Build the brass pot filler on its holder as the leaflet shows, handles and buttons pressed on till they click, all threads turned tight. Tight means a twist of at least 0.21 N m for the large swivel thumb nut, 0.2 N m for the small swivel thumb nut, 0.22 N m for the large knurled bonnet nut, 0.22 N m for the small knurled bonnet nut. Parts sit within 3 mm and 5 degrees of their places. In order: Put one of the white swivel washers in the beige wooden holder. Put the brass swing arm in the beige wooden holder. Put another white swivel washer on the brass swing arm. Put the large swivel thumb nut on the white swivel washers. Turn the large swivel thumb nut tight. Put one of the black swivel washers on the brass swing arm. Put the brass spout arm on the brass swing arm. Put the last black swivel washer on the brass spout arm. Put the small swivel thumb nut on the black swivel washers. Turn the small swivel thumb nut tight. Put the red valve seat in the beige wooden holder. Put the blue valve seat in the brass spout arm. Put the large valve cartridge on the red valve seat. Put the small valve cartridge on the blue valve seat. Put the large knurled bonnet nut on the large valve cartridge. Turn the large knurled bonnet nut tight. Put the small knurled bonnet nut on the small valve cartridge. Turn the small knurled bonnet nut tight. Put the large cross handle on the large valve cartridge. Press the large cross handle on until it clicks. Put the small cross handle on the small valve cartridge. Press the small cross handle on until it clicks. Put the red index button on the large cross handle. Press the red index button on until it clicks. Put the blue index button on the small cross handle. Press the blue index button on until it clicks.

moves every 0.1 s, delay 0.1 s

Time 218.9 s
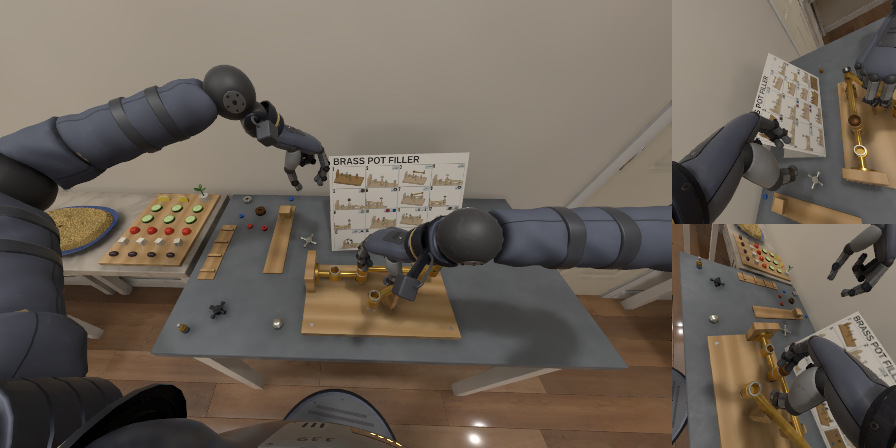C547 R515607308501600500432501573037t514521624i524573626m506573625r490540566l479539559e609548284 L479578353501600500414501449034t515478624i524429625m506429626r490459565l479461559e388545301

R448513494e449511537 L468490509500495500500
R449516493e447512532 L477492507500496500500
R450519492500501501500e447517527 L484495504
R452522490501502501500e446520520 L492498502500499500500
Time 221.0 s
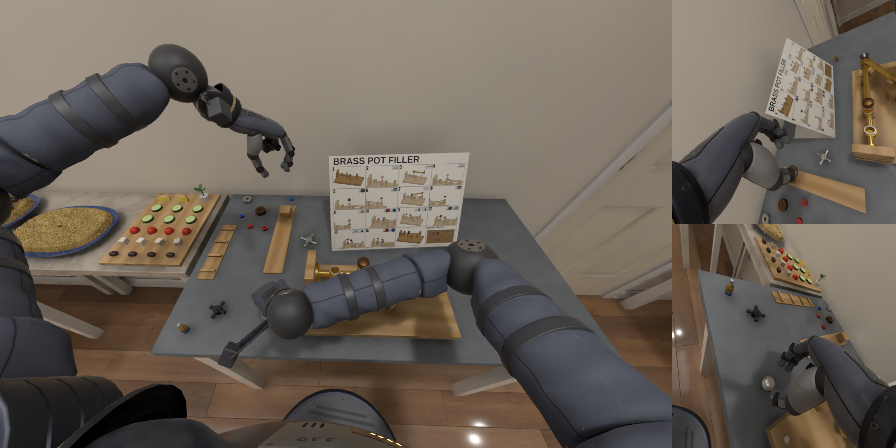C547 R461641298500600500435500576037t514521624i524573626m506573625r490540566l479539559e557591296 L465574357500600500418500442034t515478624i524429625m506429626r490459565l479461559e383546297

R500523500e503528484
R501519500e502522487
R501512500e502515491
R500506500e500508495
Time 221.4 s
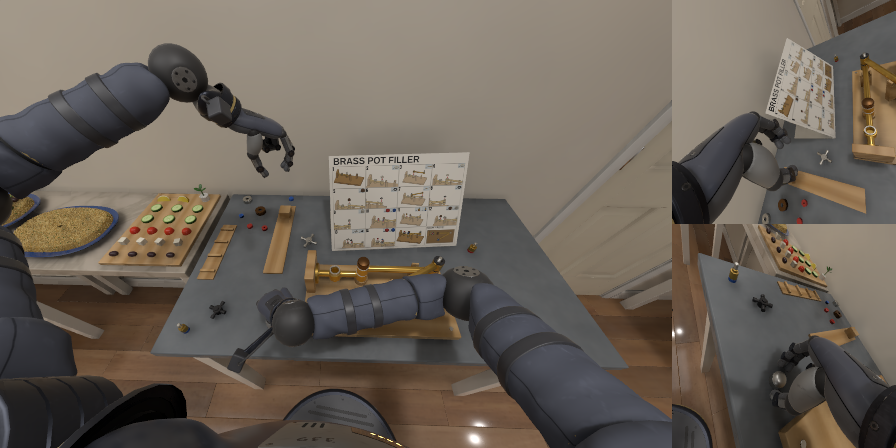C547 R461650298500600500435500576037t514521624i524573626m506573625r490540566l479539559e558600291 L465574357500600500418500442034t515478624i524429625m506429626r490459565l479461559e383545297

hold
hold
Rt501503500i500496500m500496500
Rt501504500i500495500m500495500
Ri500495500m500495500
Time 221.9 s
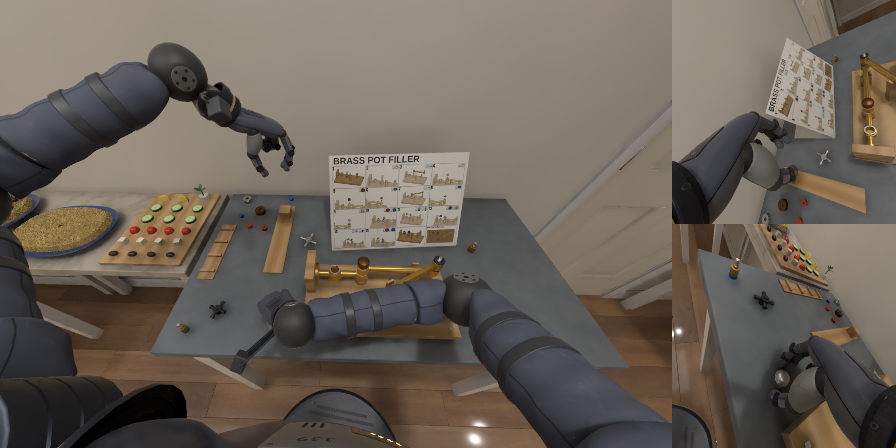C547 R461650298500600500435500576034t515523624i524571626m506571625r490540566l479539559e558601290 L465574357500600500418500442034t515478624i524429625m506429626r490459565l479461559e383545297

Rt500504500i500494500m500495500
Rt500503500i500494500m500495500
Rt500503500i500494500m500495500
Rt500504500i500494500m500495500
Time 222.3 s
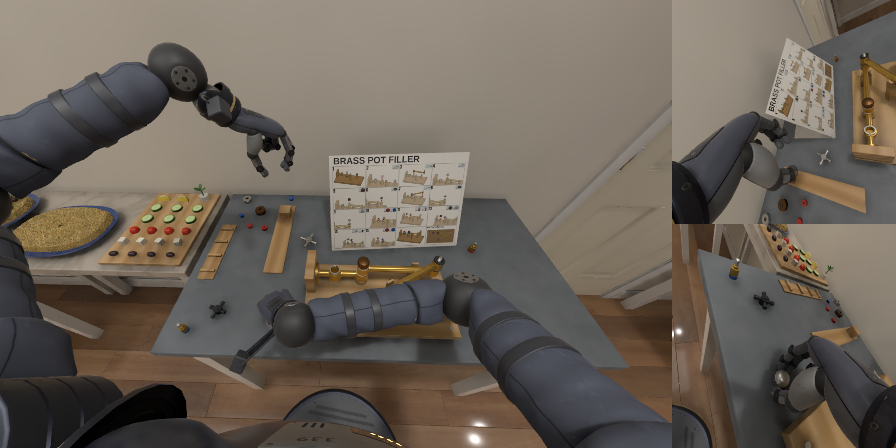C547 R461650298500600500435500576023t515526624i524565626m506565626r490540566l479539559e558601290 L465574357500600500418500442034t515478624i524429625m506429626r490459565l479461559e383545297

Rt500501500i500498500m500499500
Rt500508498i499496498m500497498r500500499l500500499
Rt501515496i499493497m500494497r500500497l500500497
Rt502519494i498491497m500492496
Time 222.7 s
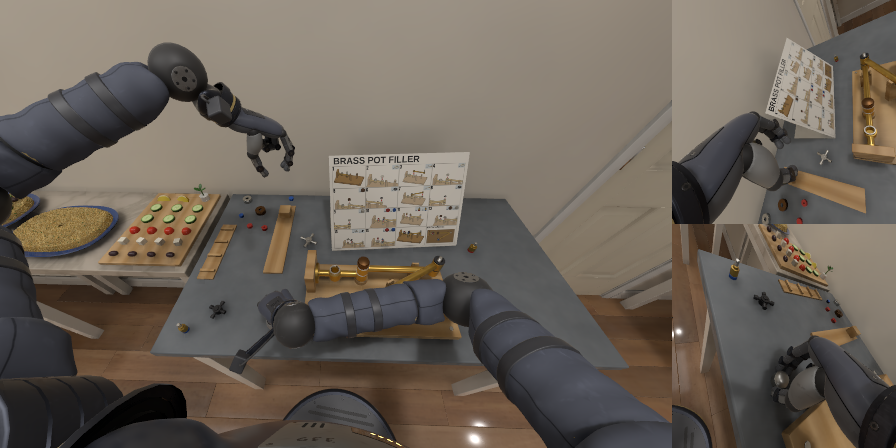C547 R461650298500600500435500576021t515527624i524563626m506563625r490540565l479539559e558601290 L465574357500600500418500442034t515478624i524429625m506429626r490459565l479461559e383545297

Rr500500497
Ri498490497m500491497r500500497l501501498
Rt501517495l501501498
Rr500500497l501501498
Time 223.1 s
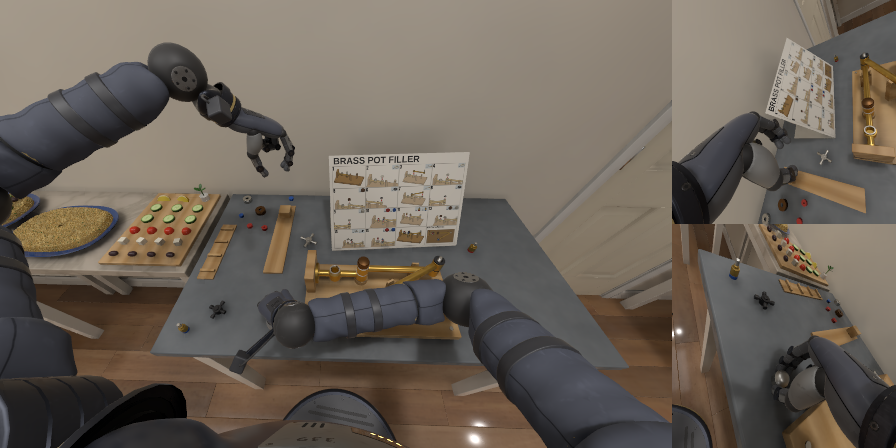C547 R461651298500600500435500576019t516529624i523563625m506563625r490540561l479540555e558601290 L465574357500600500418500442034t515478624i524429625m506429626r490459565l479461559e383545297

R500499500r500500497l500500498
R500493500e500504496
R501487500i499490497r500501498l500500498e501507494
R507482501500497500500e508501499
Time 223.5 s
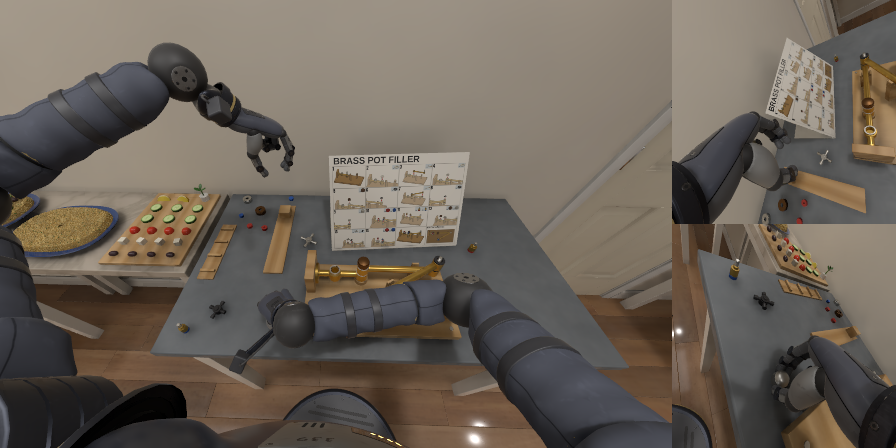C547 R461649298500600500435500576019t516529624i524562625m506563625r490540559l479540553e559603289 L465574357500600500418500442034t515478624i524429625m506429626r490459565l479461559e383545297

R515478502501493500500e518490506
R526474505500488500500r500501499l500501499
R535471508500484500500
R540470510500483500500
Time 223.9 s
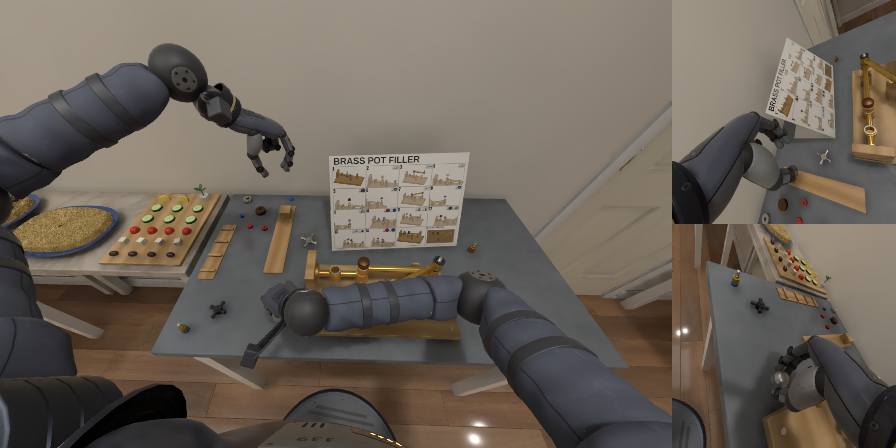C547 R470639299500600500425500567019t516529624i524562625m506563625r490541557l478541552e572595292 L465574357501600500418500442034t515478624i524429625m506429626r490459565l479461559e384545297

R541471510500483500500m499491496r499501499
R542473511499482500500
R543475512499482500500
R544477513500482500500
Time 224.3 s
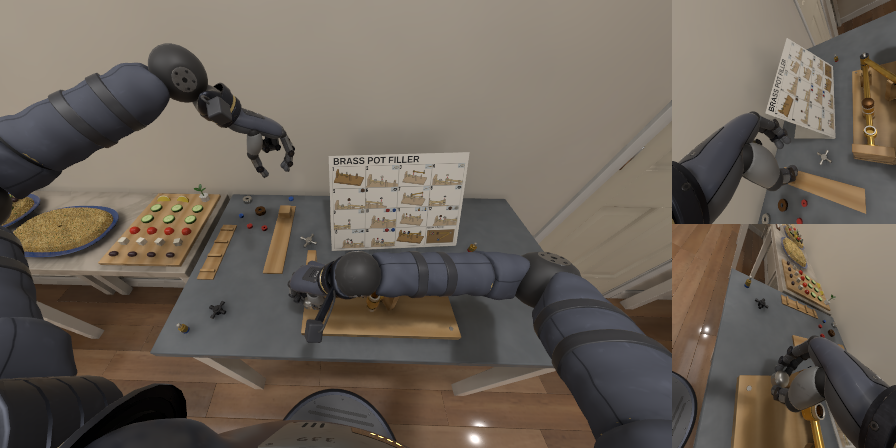C547 R488627304500600500410500545019t516529624i524562625m506562625r490542556l478542551e593581290 L465574357501600500418500442034t515478624i524429625m506429626r490459565l479461559e383546297

R545479513500482500500
R546480514499482500500
R546482515499482499500
R547485515500483499500
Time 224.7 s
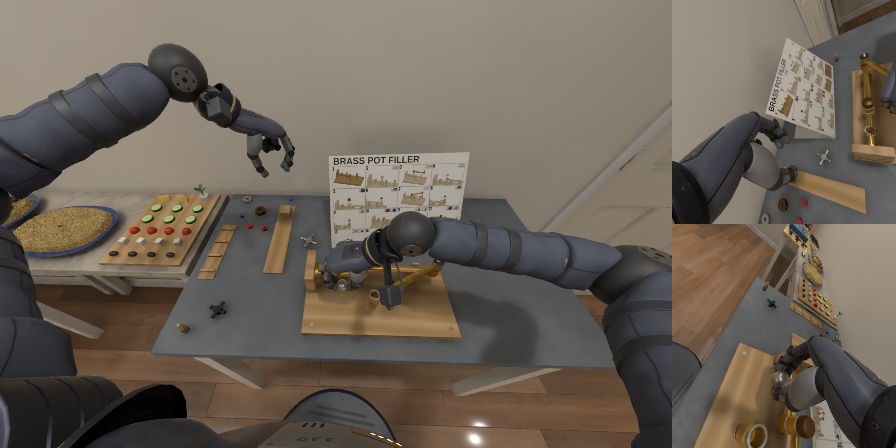C547 R508617309500600500402500519019t516529624i524562625m506562625r490542556l478542551e609570282 L465574357500600500418500442034t515478624i524429625m506429626r490459565l479461559e383546297

R547487515500483500500
R548488515500482500500
R548491514500482500500
R548493514499483499500e510493490
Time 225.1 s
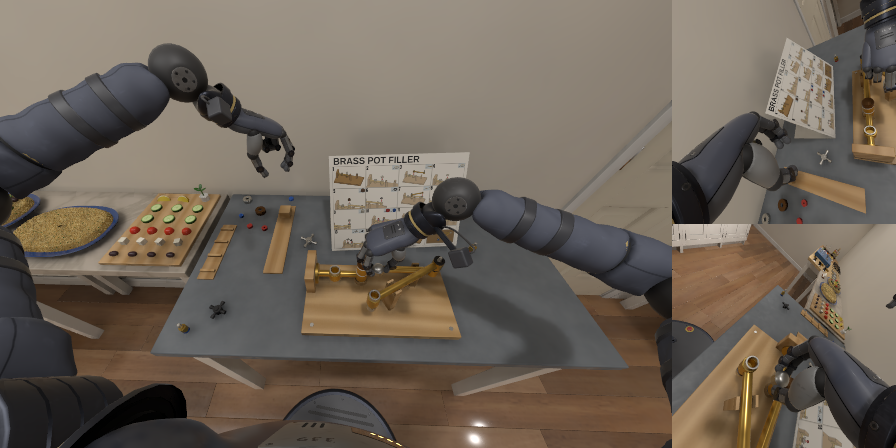C547 R529612316500600501400500493019t516529624i524562625m506562625r490542556l478542551e617568274 L465574357500600500418500442034t515478624i524429625m506429626r490459565l479461559e383545297

R549495514499483499500
R549498514500483499500
R547501512500484499500
R542503511500486499500
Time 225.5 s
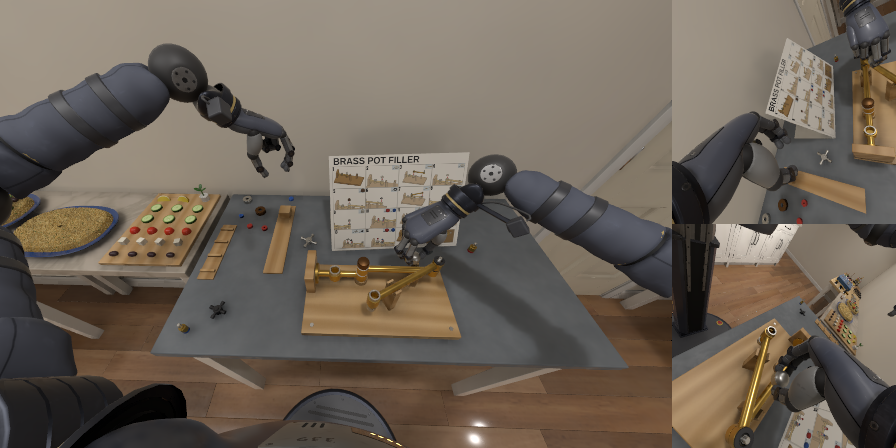C547 R550610322500600500405500468019t516529624i524562625m506562625r490542556l478542551e620567271 L465574357500600500418500442034t515478624i524429625m506429626r490459565l479461559e383546297

R535505509500489500500
R525507506500492499500
R515507503500495499500
R506505501500497499500
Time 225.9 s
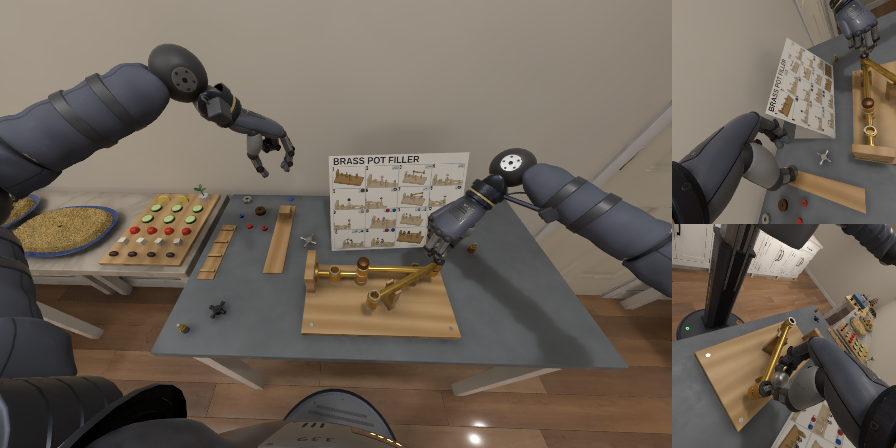C547 R564612325500600500411500455019t516529624i524562625m506562625r490542556l478542551e620568271 L465574357500600500418500442034t515478624i524429625m506429626r490459565l479461559e383546297

R502502500
hold
R500500500
hold
hold
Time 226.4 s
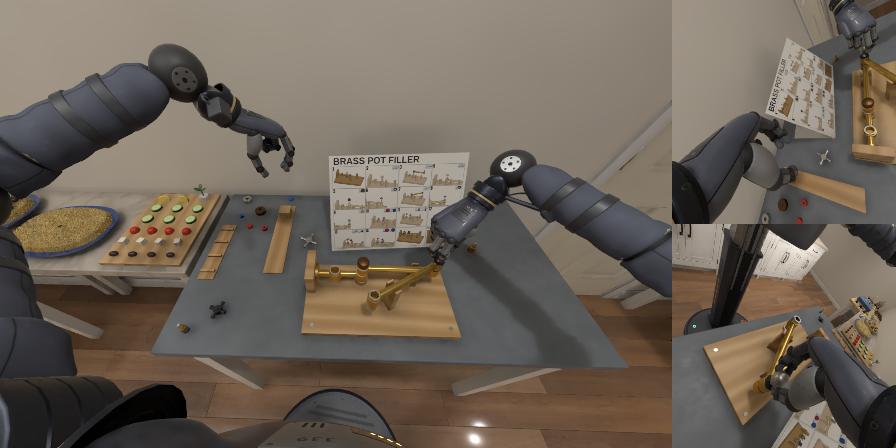C547 R565613325500600500412500453019t516529624i524562625m506562625r490542556l478542551e620568271 L465574357500600500418500442034t515478624i524429625m506429626r490459565l479461559e383545297

hold
R499502499
R499505499
R500506500e500500500
R500506500e500500500
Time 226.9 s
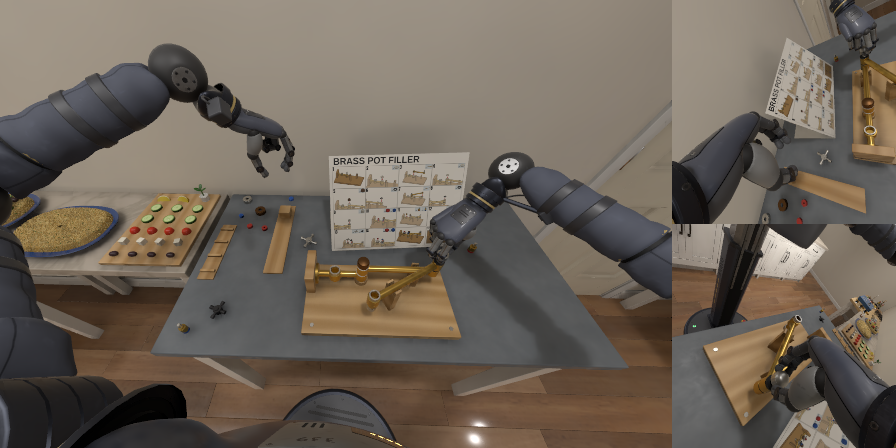C547 R565615325500600500412500453019t516529624i524562625m506562625r490542556l478542551e620568271 L465574357500600500418500442034t515478624i524429625m506429626r490459565l479461559e383545297

R500505500
R500504500
R500502500
hold
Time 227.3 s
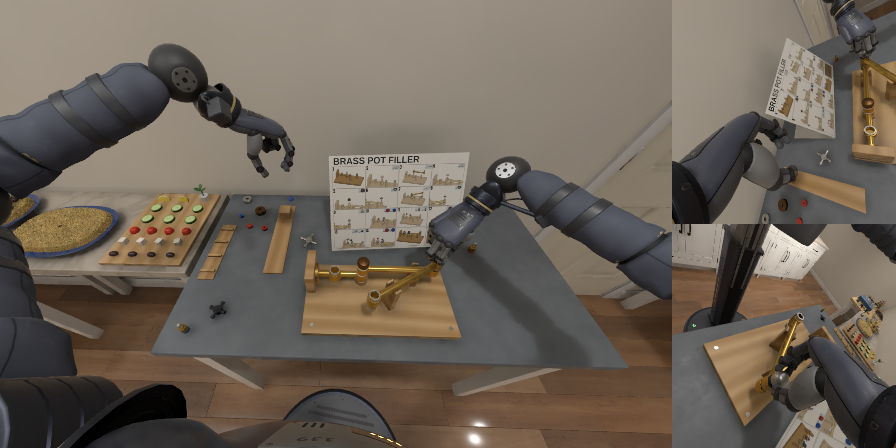C547 R565617325500600500412500453019t516528624i524562625m506562625r490542556l478542551e620569271 L465574357500600500418500442034t515478624i524429625m506429626r490459565l479461559e383545297

hold
R500499500t500516495i498492497m500493497r500501499
R501498501500504500500t499514496i498492498
R501499500500523500500i498493498m501494498
R500499500500543500500t500513497e522496468
R501499500501553500500t500512497
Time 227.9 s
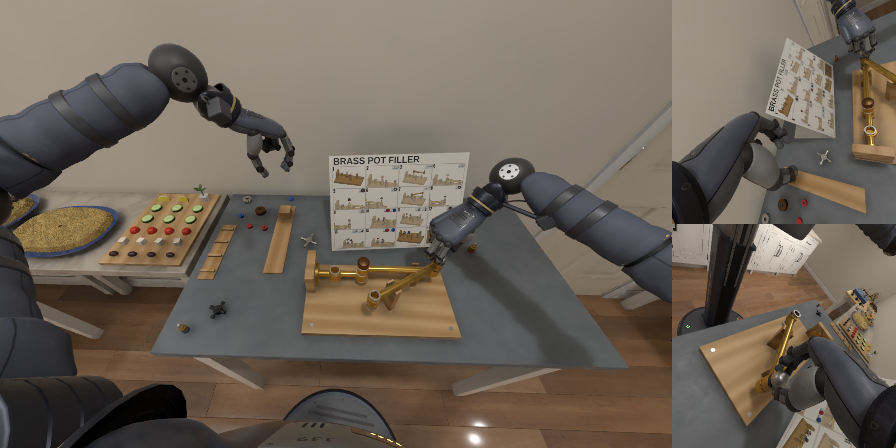C548 R565617325501600500403500475019t515529624i524562626m506563625r490543556l478542551e625568264 L465574357500600500418500442034t515478624i524429625m506429626r490459565l479461559e384545296

R501499500501554500500i499493498
R501499500500549500500t501510497i499494498m499494498
R501499500500544501500t501509498m499494498
R501499499501542500500t502508498i499495498m499495498
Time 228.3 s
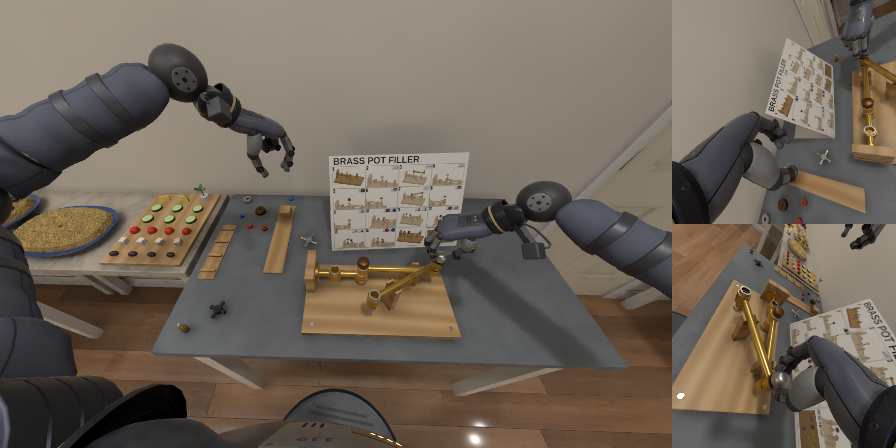C547 R565617325501600499413501549020t514529624i524562626m506564626r490543556l478542551e632566250 L465574357500600500418500442034t515478624i524429625m506429626r490459565l479461559e383545297

R500499499501540500500m500494498
R500500499500539500500
R500499499500529500500t501504499i499497499m500497499e499509499
R500499499500514500500t500499500i500500501m499500500
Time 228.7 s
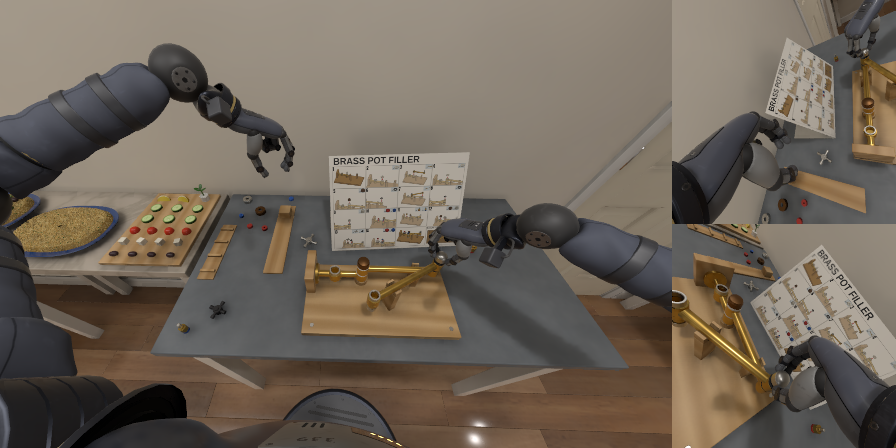C547 R565617325500600500454500589020t514529624i524563625m506564626r490543556l478542551e633566246 L465574357500600500418500442034t515478624i524429625m506429626r490459565l479461559e383545297

Rt500498500i500502500m500501500
Rt500497500i500503500m500503500
Rt500496500i500504499m500504499
Rt500496500i500507499m500506499r500498502l500499502
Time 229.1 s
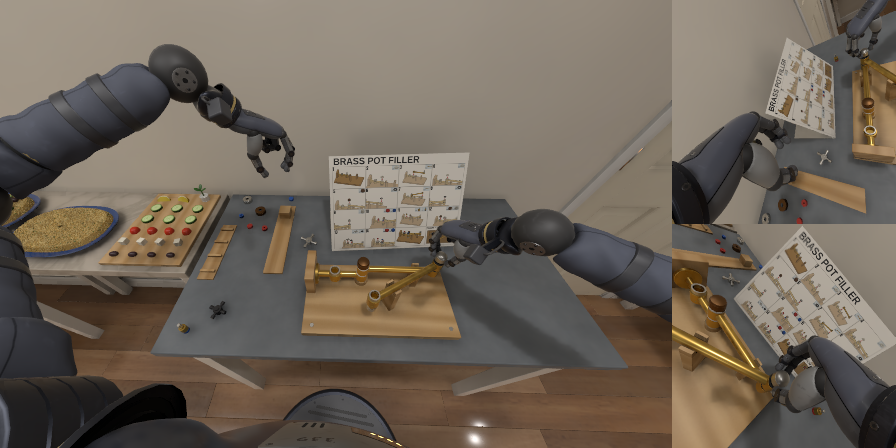C547 R565617325500600500460500592026t514526624i524566626m506567626r490543556l478542551e633567247 L465574357500600500418500442034t515478624i524429625m506429626r490459565l479461559e383546297

Rt501497500i500505500m500504499r500499504l501497503
Rr500497505l501498505
R500494500r500499506l500499503
R500485500500499500500i499500500m500499500l500500502
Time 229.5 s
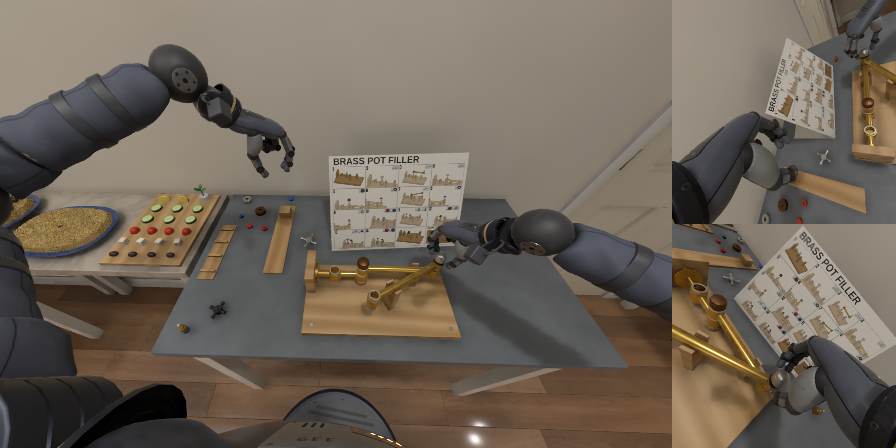C547 R565616325500600500460500592034t515523624i524571625m506572625r490540560l479539555e633567247 L465574357500600500418500442034t515478624i524429625m506429626r490459565l479461559e383546297

R500481499501497501500r500500504l500500502
R499483498502495504500
R498488498503492506500r500500502l501500502
R498493497504489507500l501500502
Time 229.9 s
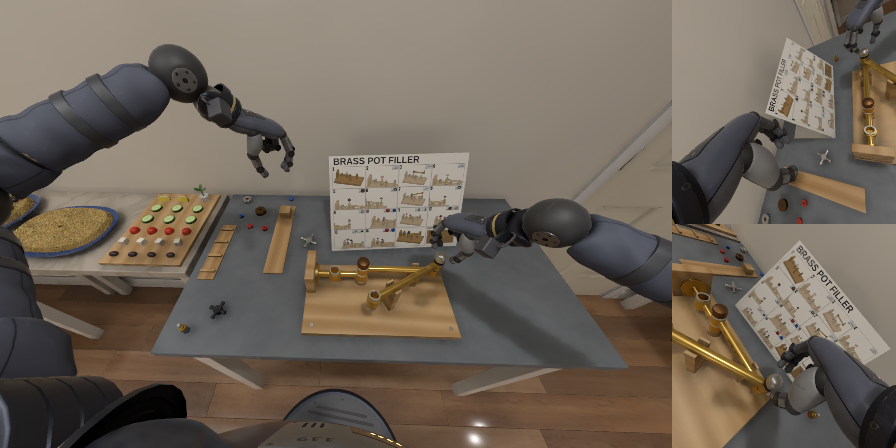C547 R564609325496600502455497589034t515522624i523571625m506571625r490540565l478539557e634565244 L465574357500600500418500442034t515478624i524429625m506429626r490459565l479461559e383546297

R498496496505488508500r500500501
R497498496505488508500
R497499496505488507500l500500501
R497499497506488507500
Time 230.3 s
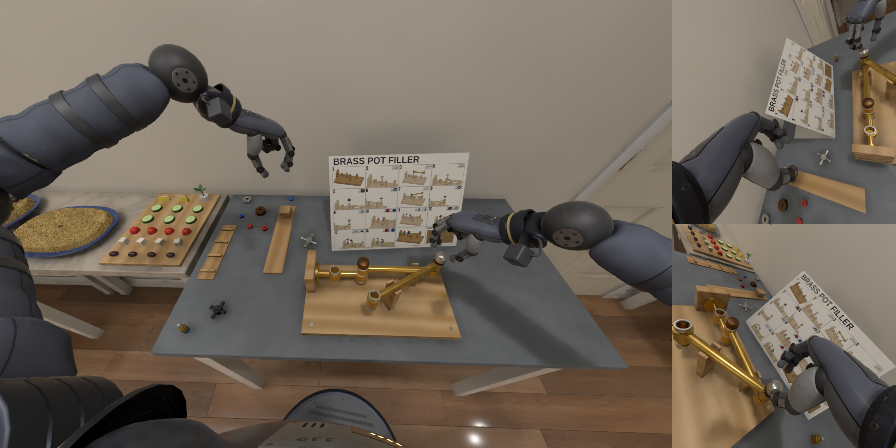C547 R562607323484598507440485579034t515522624i523571625m506571625r490540566l479539559e635565239 L465574357500600500418500442034t515478624i524429625m506429626r490459565l479461559e383546297

R497500497506489507500
R498500497506490507500
R498499497505491506500
R498500498504493504500
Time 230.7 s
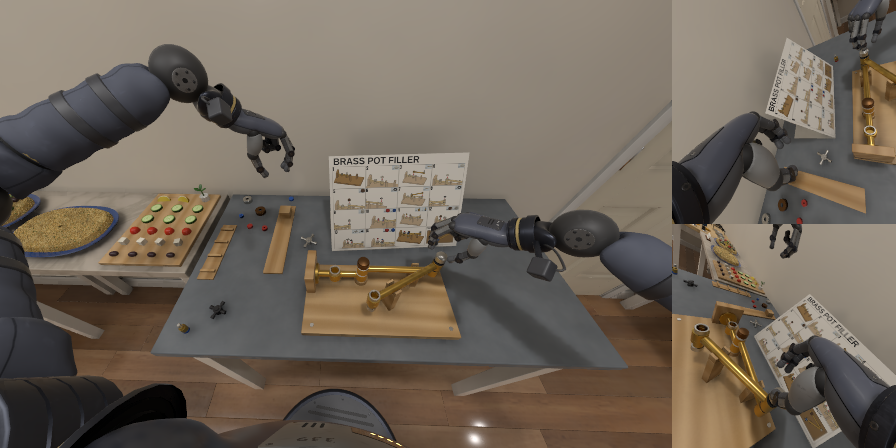C547 R561607322472595513431471566034t515522624i523571625m506571625r490540566l479539560e635566235 L465574357500600500418500442034t515478624i524429625m506429626r490459565l479461559e383546297

R499500499503496502500
hold
hold
hold
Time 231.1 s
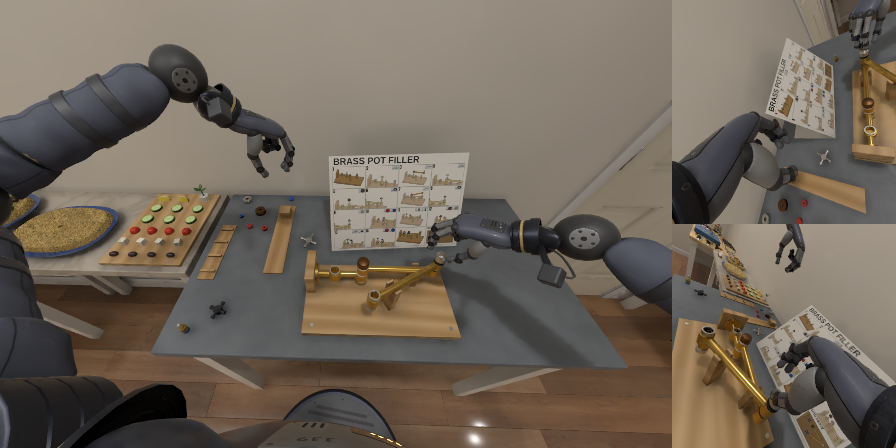C547 R560607322469594514428467562034t515522624i523571625m506571625r490540566l479539560e635566235 L465574357500600500418500442034t515478624i524429625m506429626r490459565l479461559e383546297

Rt506503501i501505500m500502501
Rt530517497i502520500m500512503r500499508l500500502
Rt549537485i503550489m500545501r498512538l499501518
Rt546554468i502560478m499562491r494557553l491525541
Rt519561456i501546476m498561479r493600525l483569534
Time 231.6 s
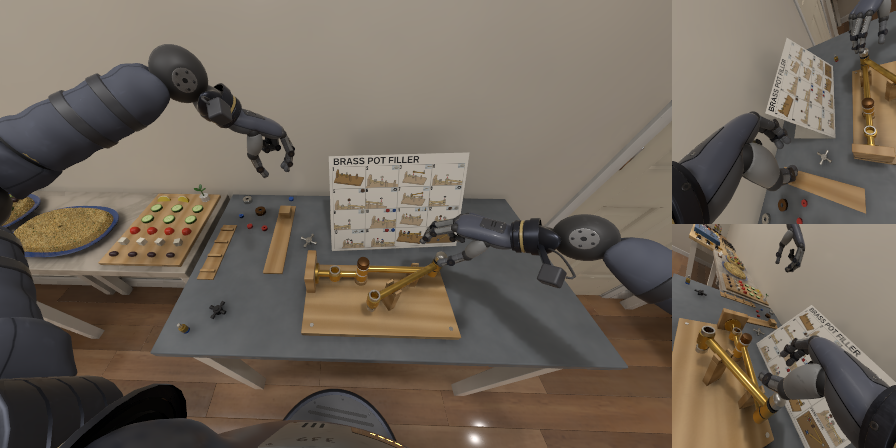C547 R560607322469594514428467562046t563554612i526618618m506612628r488551605l478541580e635566235 L465574357500600500418500442034t515478624i524429625m506429626r490459565l479461559e383546297

Rt492550462i500524482r495588498l481582505
Rt488527479i500506494m499516488r498549481l487552491
Rt494508494i498496504m500506494r500513490
Rt498491507i493476519m499480512r500495503l499500500
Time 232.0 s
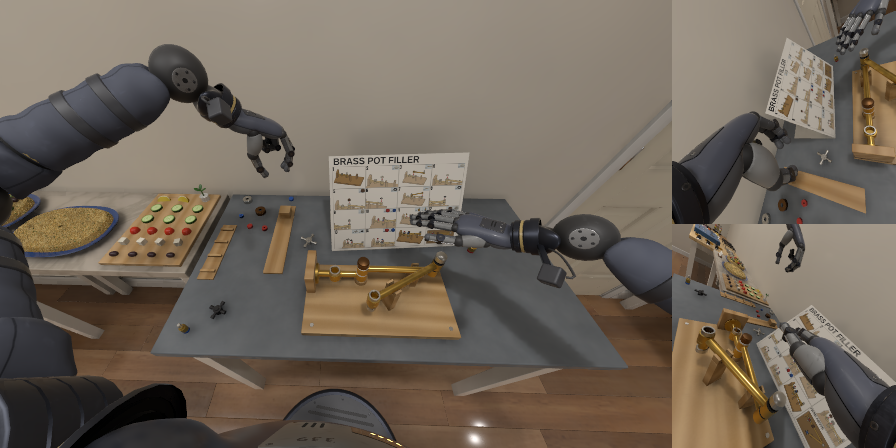C547 R560607322469594514428467562027t560601575i526639602m504648608r483640603l459616592e635566235 L465574357500600500418500442034t515478624i524429625m506429626r490459565l479461559e383546297

Rt492477513i491445526m499426513r502449517l502481510
Rt480463511i493421518m501400480r506410495l512440505
Rt469455499i497437507m503424457r507414458l517426476
Rt472464492i500464498m502467455r504451448l514445460
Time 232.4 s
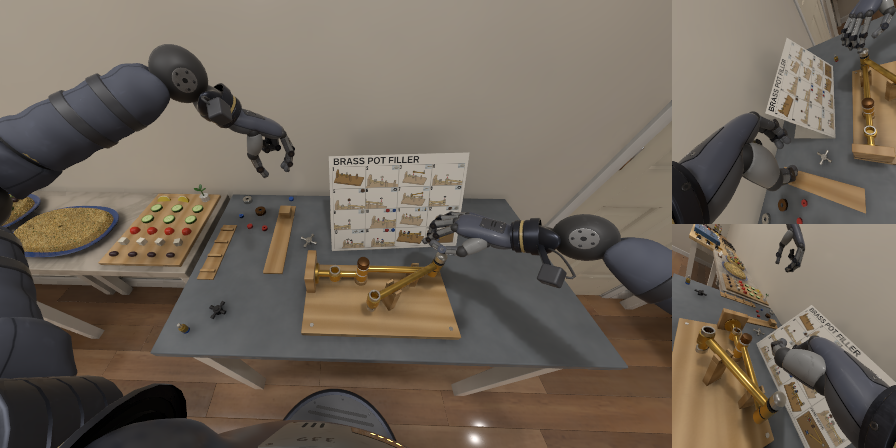C547 R560607322469594514428467562000t541568588i516564628m505550597r489552601l469557598e635566235 L465574357500600500418500442034t515478624i524429625m506429626r490459565l479461559e383546297

Rt482478495l508481463
Rt491490498i500498499
Rt497498499i500497499m500499497r500500497l501501494
R500505500t498498498i500495499
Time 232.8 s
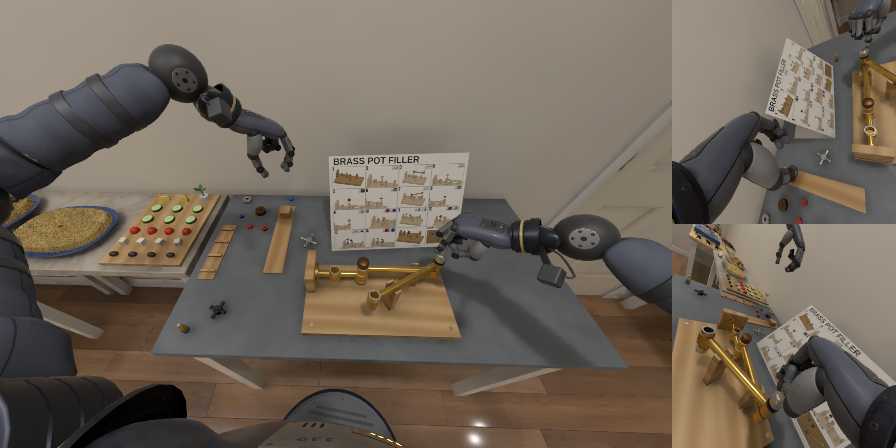C547 R560607322469594514428467562000t522545582i517551625m506543575r490540567l477539561e635566235 L465574357500600500418500442034t515478624i524429625m506429626r490459565l479461559e383546297

R500512500i500498499
R500517500i500499500
R500519500
R500518499i500499500
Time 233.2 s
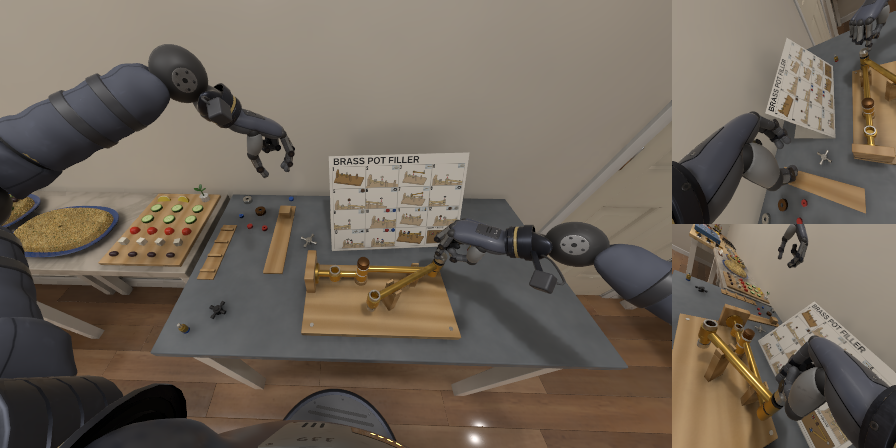C547 R560614322469594514428467562000t521544580i517549625m506543574r490540566l478539560e635569235 L465574357500600500418500442034t515478624i524429625m506429626r490459565l479461559e383546297

R500514500i500499500
R498508506
R496503516
R503500516
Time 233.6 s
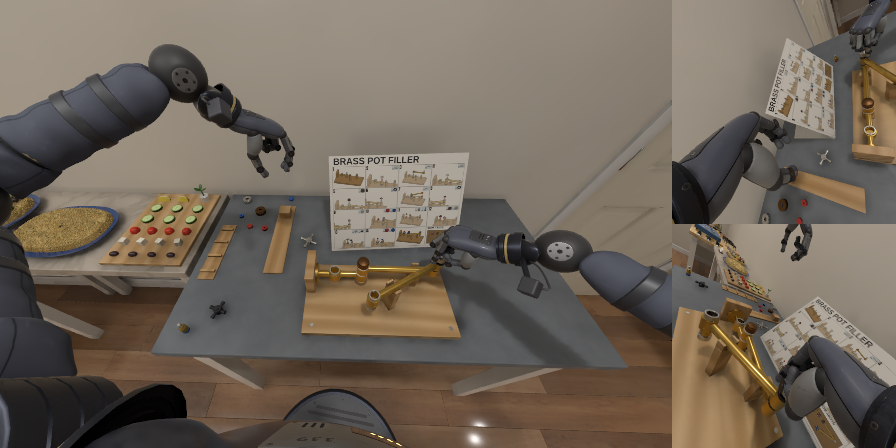C547 R560618325469594514428467562000t521544580i517547624m506543574r490540566l478539560e634571238 L465574357500600500418500442034t515478624i524429625m506429626r490459565l479461559e383546297

R513499507
R516499501
R514500501
R517500504500500500500e501496499
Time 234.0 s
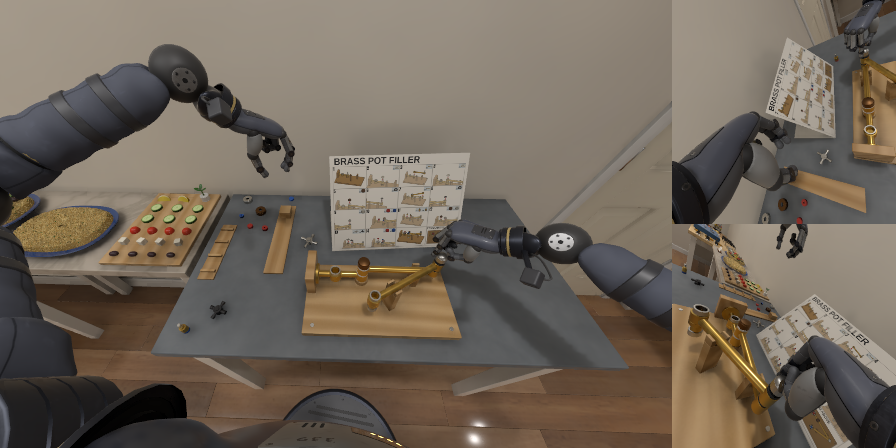C547 R564617327469594514428467561000t521544580i516555627m506543574r490540566l478539560e635572238 L465574357501600500418501442034t515478624i524429625m506429626r490459565l479461559e384546297

R523501506i501494498
R523501498
R515500483i501492498 L502499499
R500499482i500501500 L500499498
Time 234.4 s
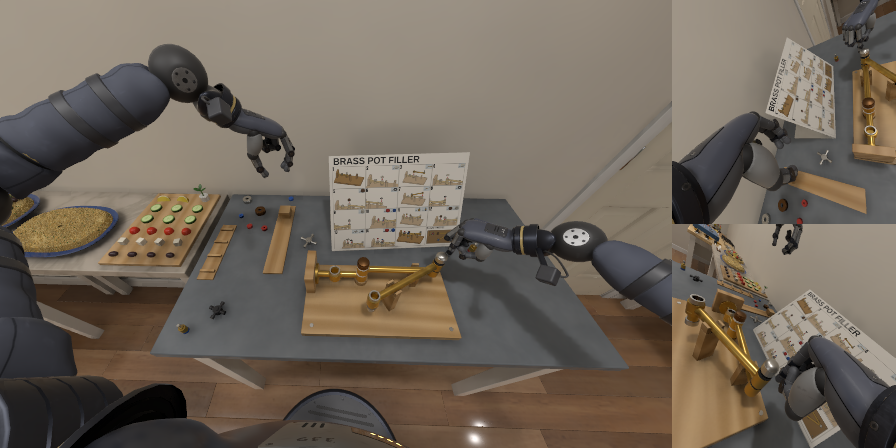C548 R571618326469594514428467561000t521544580i518546624m506543574r490540566l478539560e635569234 L465574357500600500418500442034t515478624i524429625m506429626r490459565l479461559e383545296

R487499490i500501500
R483500497i500502501
R486500499i499503501
R484500497 L500500501
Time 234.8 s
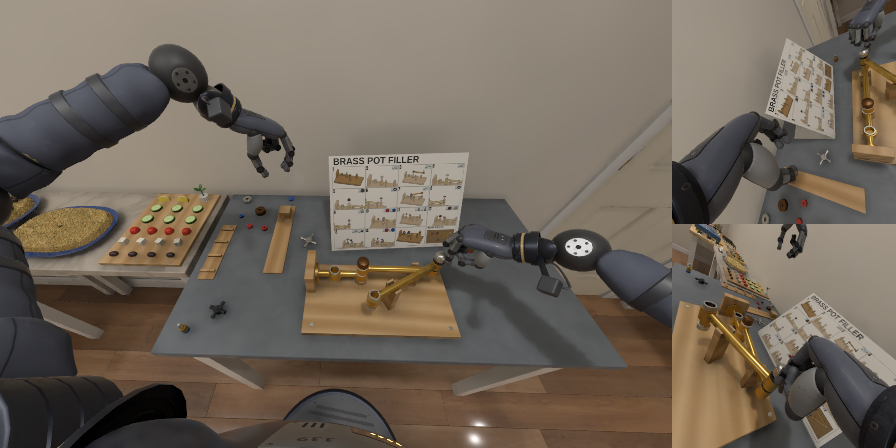C547 R567618323469594514428467562000t521544580i519540621m506543574r490540566l478539560e635569233 L465574357500600500418500442034t515478624i524429625m506429626r490459565l479461559e383546297

R478500496
R479500504i498512505
R487500516i499507503
R501501516i500500501
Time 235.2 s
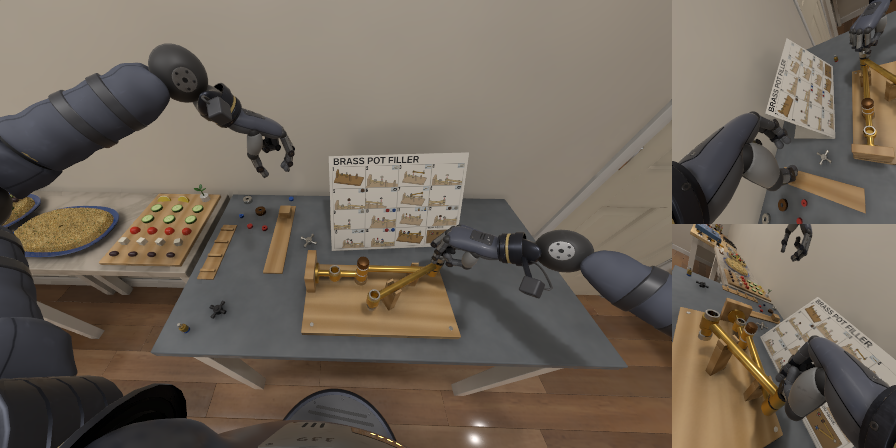C547 R560617325469594514428467561000t521544580i517551625m506543574r490540566l478539560e634571238 L465574357501600500418500442034t515478624i524429625m506429626r490459565l479461559e384546297

R514501507
R517500501
R513499501i500501501
R515499504i500496499
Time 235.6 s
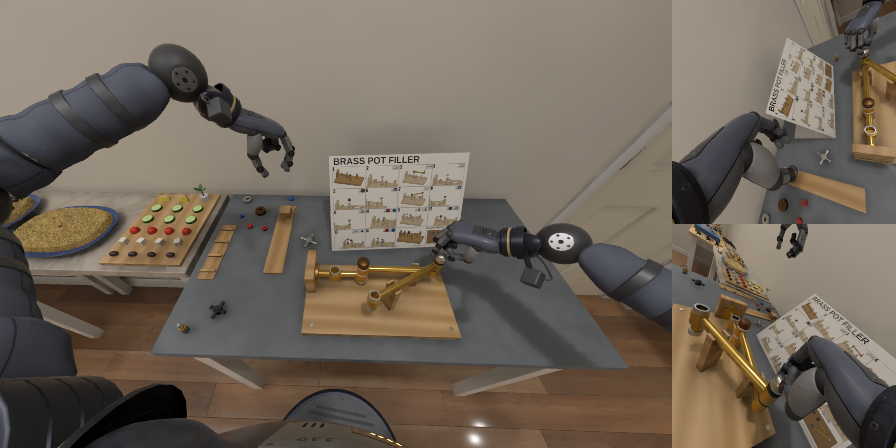C547 R564618327469594514428467561000t521544580i516557627m506543574r490540566l478539560e634572238 L465574357501600500418500442034t515478624i524429625m506429626r490459565l479461559e384546297

R521500506
R521501499i501491498
R514500485i501492498
R500499482i501495498
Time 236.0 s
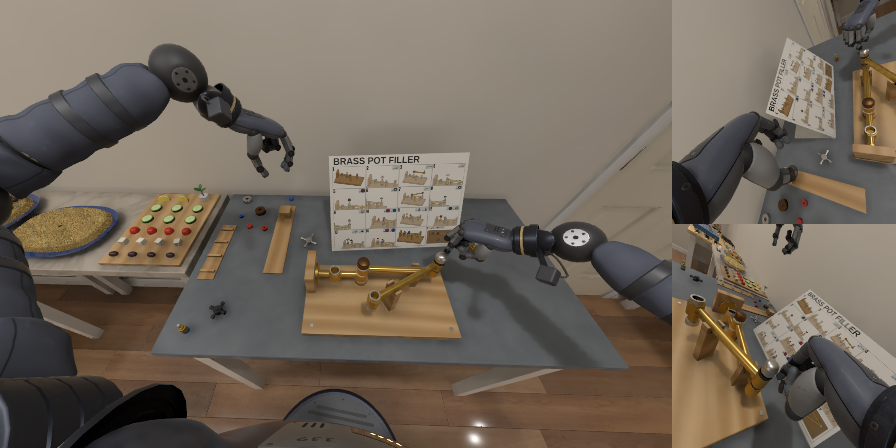C548 R571618326469594514428467561000t521544580i517550625m506543574r490540566l478539560e634570234 L465574357500600500418500442034t515478624i524429625m506429626r490459565l479461559e383545296

R488499490i500498499
R484500497
R486500499i500499500
R484500498e500498505
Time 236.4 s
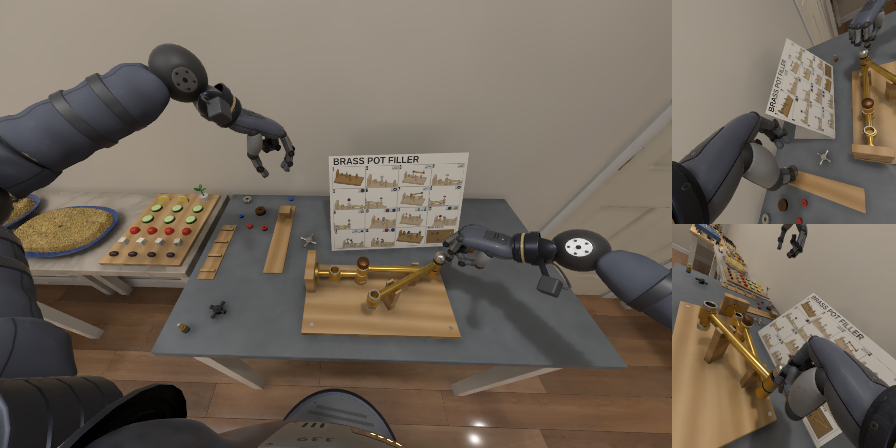C547 R567618323469594514428467561000t521544580i519540621m506543574r490540566l478539560e635570233 L465574357500600500418500442034t515478624i524429625m506429626r490459565l479461559e383546297

R478500496i499506503
R479500504i499506503
R487500516i499506502
R501500516
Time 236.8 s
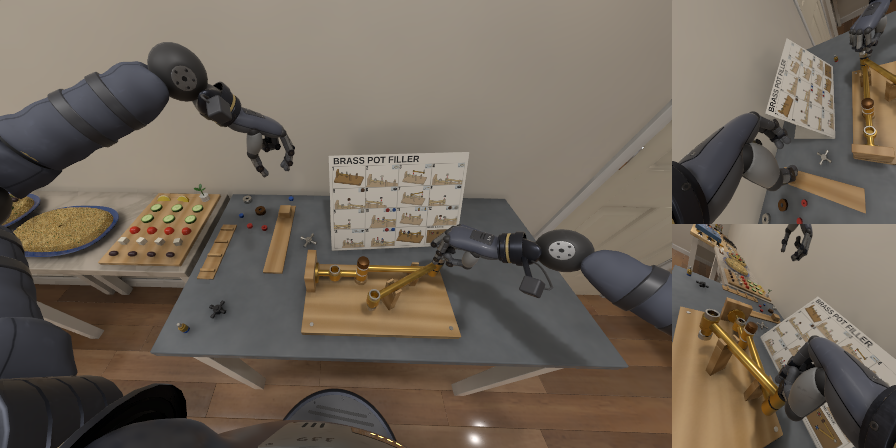C547 R560617325469594514428467561000t521544580i518545624m506543574r490540566l478539560e635571238 L465574357501600500418501442034t515478624i524429625m506429626r490459565l479461559e384545297

R514500507
R517500501
R513500501i500501500
R515500504
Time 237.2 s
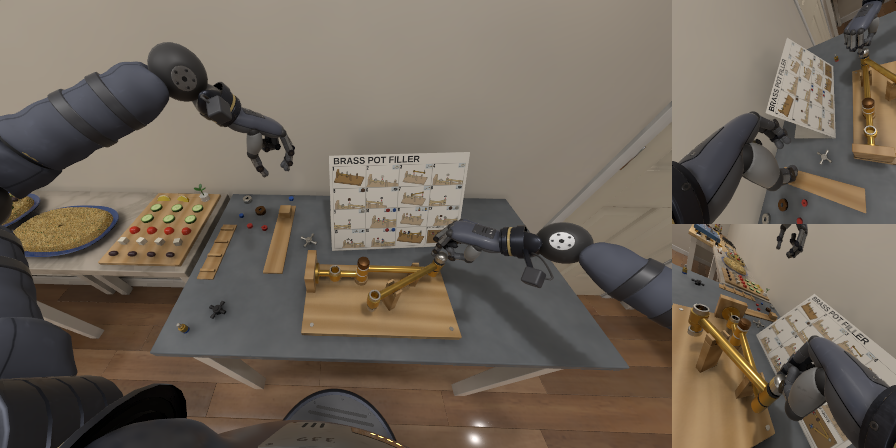C547 R564617327469594514428467561000t521544580i516557627m506543574r490540566l478539560e634571238 L465574357501600500418500442034t515478624i524429625m506429626r490459565l479461559e384545297

R521500506i501493498
R521501498i501490498
R514500484i501491498
R500499482
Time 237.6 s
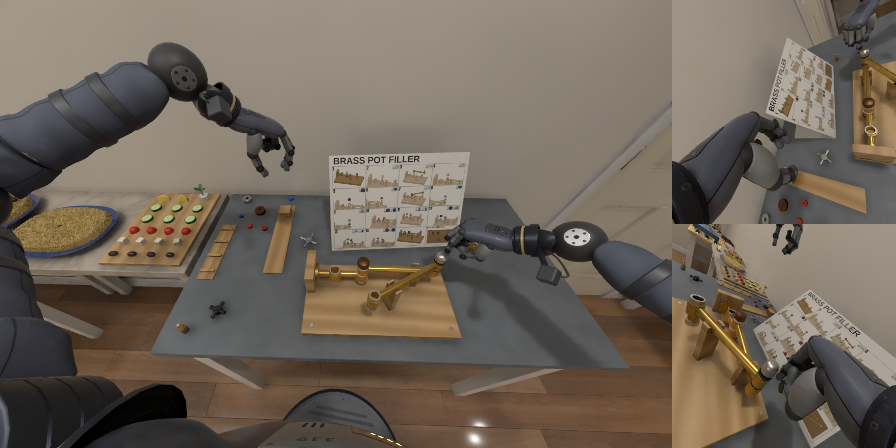C548 R571618325469594514428467561000t521544580i517549625m506543574r490540566l478539560e635570233 L465574357500600500418500442034t515478624i524429625m506429626r490459565l479461559e383545296

R487499491i500499500
R483501497
R486501499
R484500498i499504502
